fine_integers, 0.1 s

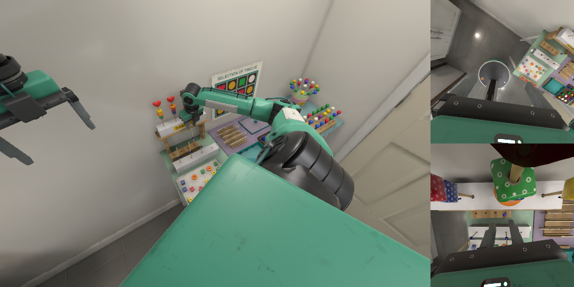R 576 -497 199, 20 -4 -98, -20 -98 0, 30. L 498 -58 526, 0 0 -100, 0 -100 0, 110. Camera 102 -66 775, 39 -53 -75, -80 -59 0
57586,-49654,19876,30878,-3175,3230,2989,49785,-5785,52630,-31395,-5,35,11000

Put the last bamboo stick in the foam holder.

58531,-50485,20128,30421,-5431,3163,2989,49772,-5774,52635,-31403,-2,29,11000
